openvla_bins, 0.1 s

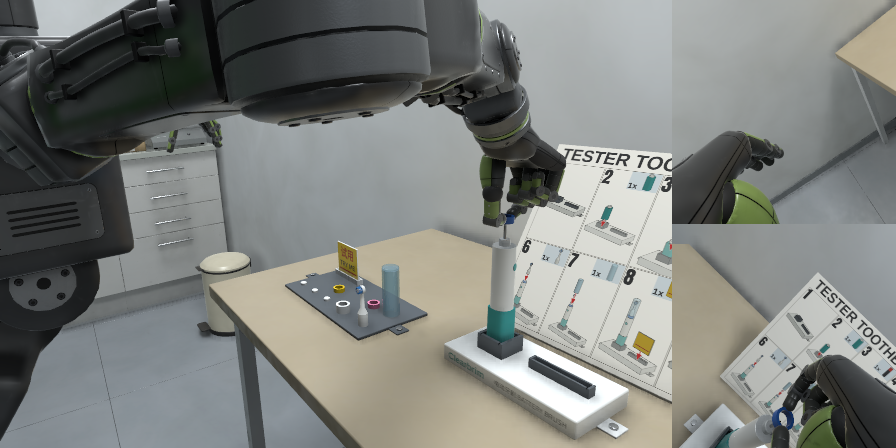R 214 2 605, 5 95 31, 73 -25 64, 7, tips 18 31 106, 18 62 108, 6 45 63, -10 43 56, -22 42 51. L -343 -192 1180, 5 96 28, -84 19 -50, 96, tips 15 12 123, 21 -106 124, 4 -106 125, -13 -107 122, -28 -104 102. Base. Camera 379, -5 -96 -28

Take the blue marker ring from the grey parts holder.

128 130 129 128 128 128 0 128 128 128 128 128 128 128 128 128 128 128 128 128 128 128 128 128 128 128 128 128 255 128 128 128 128 128 128 128 128 128 128 128 128 128 128 128 128 128 128
